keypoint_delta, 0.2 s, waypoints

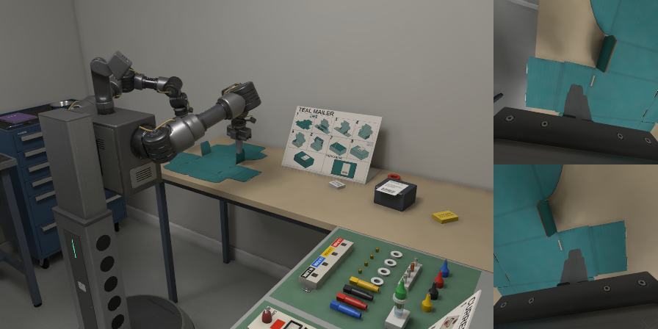R -57 661 1866, -2 99 13, 79 10 -60, 0. L -325 662 2066, 13 99 1, 80 -10 -60, 0. Base. Camera 1607, -1 37 93, 100 3 0

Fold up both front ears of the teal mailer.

R460514421503503480503500479 L436513439485502495478500501 B500500499
